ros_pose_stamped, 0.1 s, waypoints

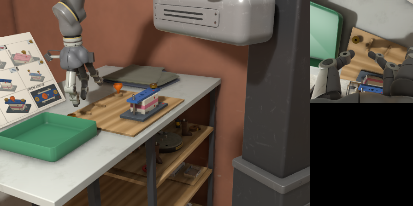R 629 161 83, 2 -3 -100, 71 -70 3, 39, tips 0 -32 176, 30 124 157, 0 30 178, -30 122 159. Base. Camera -502 586 470, 79 -51 -33, -55 -84 -3
pose: {position: {x: 0.6294, y: 0.1614, z: 0.0834}, orientation: {x: 0.923, y: 0.384, z: 0.003, w: 0.018}}
gripper: {position: 0.0385}
thumb: {thumb_x: 0.0000, thumb_y: -0.0318, thumb_z: 0.1759}
index: {index_x: 0.0303, index_y: 0.1245, index_z: 0.1570}
middle: {middle_x: 0.0000, middle_y: 0.0300, middle_z: 0.1780}
ring: {ring_x: -0.0303, ring_y: 0.1223, ring_z: 0.1592}
base: {forward: 0.0000, left: 0.0000, turn_left: 0.000}

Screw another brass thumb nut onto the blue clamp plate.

pose: {position: {x: 0.6324, y: 0.1758, z: 0.0812}, orientation: {x: 0.887, y: 0.462, z: 0.006, w: 0.016}}
thumb: {thumb_x: 0.0000, thumb_y: -0.0313, thumb_z: 0.1758}
index: {index_x: 0.0303, index_y: 0.1241, index_z: 0.1574}
middle: {middle_x: 0.0000, middle_y: 0.0294, middle_z: 0.1779}
ring: {ring_x: -0.0303, ring_y: 0.1259, ring_z: 0.1557}
base: {forward: 0.0008, left: 0.0000, turn_left: 0.000}
